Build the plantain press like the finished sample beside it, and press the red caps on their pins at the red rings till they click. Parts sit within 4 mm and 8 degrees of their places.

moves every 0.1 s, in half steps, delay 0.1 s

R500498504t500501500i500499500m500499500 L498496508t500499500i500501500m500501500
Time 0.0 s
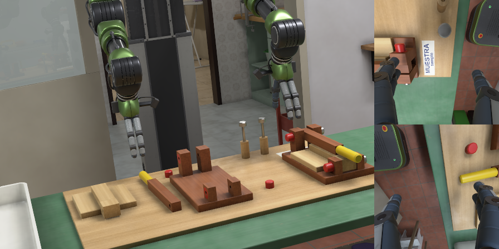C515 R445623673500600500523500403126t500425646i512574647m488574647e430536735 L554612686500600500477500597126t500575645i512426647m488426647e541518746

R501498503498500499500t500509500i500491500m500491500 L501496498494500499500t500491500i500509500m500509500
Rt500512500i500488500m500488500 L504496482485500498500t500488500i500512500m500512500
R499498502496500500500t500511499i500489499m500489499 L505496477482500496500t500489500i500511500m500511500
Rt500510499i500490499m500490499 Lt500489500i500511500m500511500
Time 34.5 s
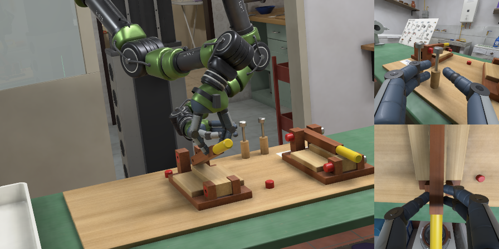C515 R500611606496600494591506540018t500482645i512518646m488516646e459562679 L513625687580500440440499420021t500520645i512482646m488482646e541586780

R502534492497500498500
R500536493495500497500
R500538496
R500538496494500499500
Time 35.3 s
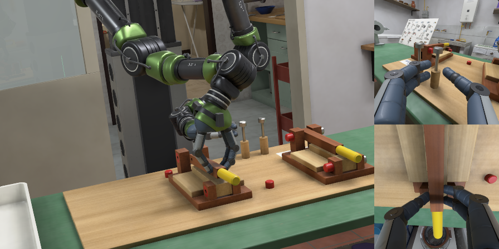C515 R501622604497600491592506540018t500482645i512518646m488517646e459561679 L513625687580500440440499420021t500520645i512482646m488482646e541586780

R497514501
R497508501
R499504502
hold
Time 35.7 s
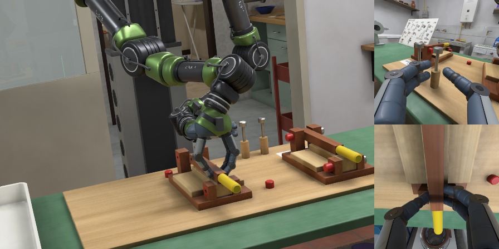C515 R501624604498599490592506539018t500482645i512517646m488517646e459561679 L513625687580500440440499420021t500520645i512482646m488482646e541586780

hold
R497494501
R496484502
R496472502500500496500
R496458502501502494500
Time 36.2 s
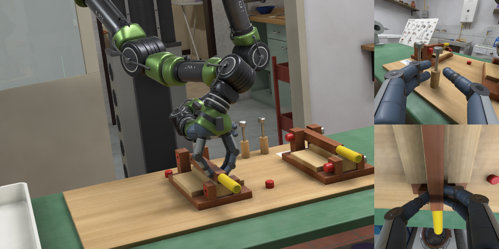C515 R501623604498599490592506539018t500482645i512517646m488517646e459562679 L513625687580500440440499420021t500520645i512482646m488482646e541586780

R493452503503502488500
R493450507506502483500
R488458516508500479500
R485466524508500475500
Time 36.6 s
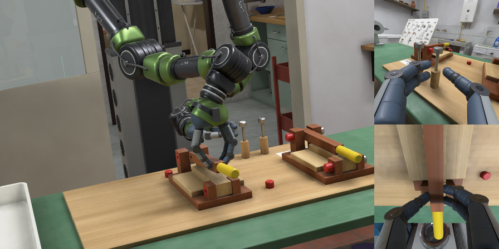C515 R500616604504600492592499539018t500482645i512518646m488517646e456565680 L513625687580500440440499420021t500520645i512482646m488482646e541586780

R481478535509502473500
R478488543508502475500
R479498546510502480500
R482502541
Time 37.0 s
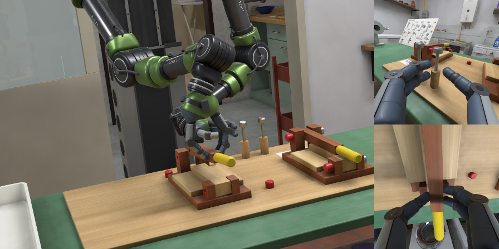C515 R498613609518598496591485538018t500482645i512517646m488517646e449571684 L513625687580500440440499420021t500520645i512482646m488482646e541586780

R488502530504500493500
hold
hold
Rm500483494
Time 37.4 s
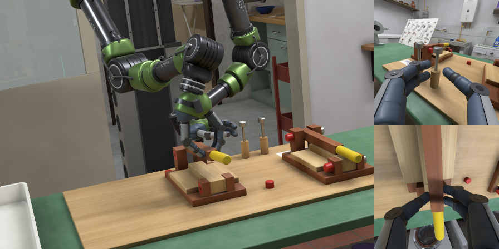C515 R497613613522597498591480537018t500482645i512517646m488517646e447573686 L513625687580500440440499420021t500520645i512482646m488482646e541586780

hold
hold
R497498501
R498496496500500500500
R499490495500502500500
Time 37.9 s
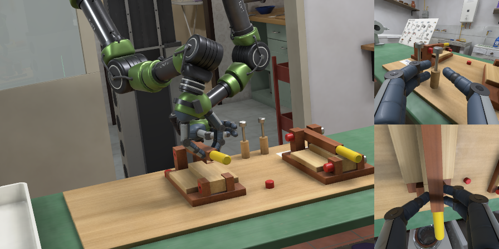C515 R497613613522597498591480537018t500482645i512517646m488517646e447573686 L513625687580500440440499420021t500520645i512482646m488482646e541586780

R500484493
R499478495501504498500
R498476496501504498500
R496476500501504498500
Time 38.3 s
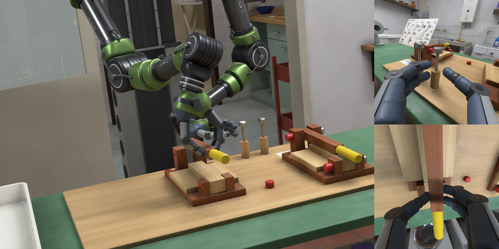C515 R497611612523597498591480536018t500482645i512518646m488517646e447572685 L513625687580500440440499420021t500520645i512482646m488482646e541586780

R496480500500504500500
hold
R497492501
hold
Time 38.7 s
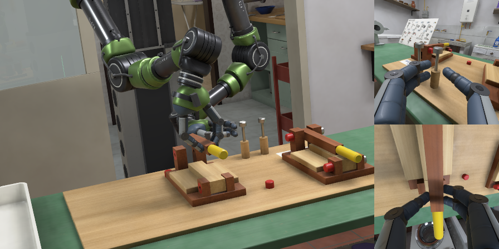C515 R496608611523597498592479534018t500482645i512518646m488517646e448572684 L513625687580500440440499420021t500520645i512482646m488482646e541586780

hold
hold
R499500506500498500500
R498500511499496502500
R496504514
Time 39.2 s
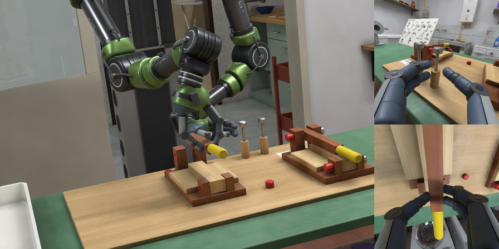C515 R496608612523597498591480535018t500482645i512518646m488517646e447572684 L513625687580500440440499420021t500520645i512482646m488482646e541586780

R495504516
R493506515
R493508512
R494510510
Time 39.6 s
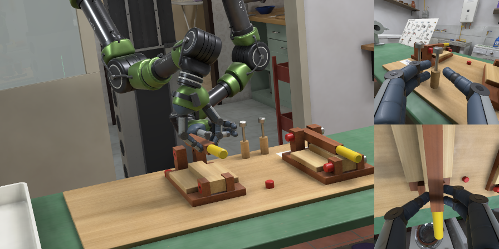C515 R496610614522598497591480536018t500482645i512518646m488517646e447573686 L513625687580500440440499420021t500520645i512482646m488482646e541586780

R495510509
R498510508502500501500
R497510505
R498508503
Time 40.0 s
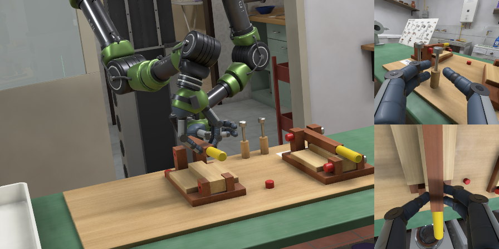C515 R495611615522598498591480536018t500482645i512518646m488517646e446574687 L513625687580500440440499420021t500520645i512482646m488482646e541586780

R495506501
R495506501
R496506500501500503500
R499508502499500509500
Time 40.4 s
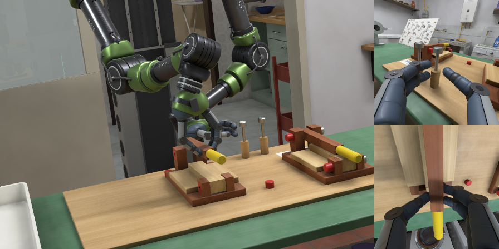C515 R495613614521598498591481536018t500482645i512518646m488517646e446574687 L513625687580500440440499420021t500520645i512482646m488482646e541586780

R503508502498500515500
R505510503497502520500
R508510502496502521500
R505512503496502521500
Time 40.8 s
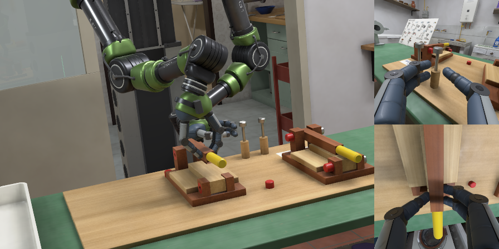C515 R496615614513599497593489535018t500482645i512518646m488517646e449573686 L513625687580500440440499420021t500520645i512482646m488482646e541586780

R504512505497500520500
R502512504499500518500
R500512504499500513500
R499512506
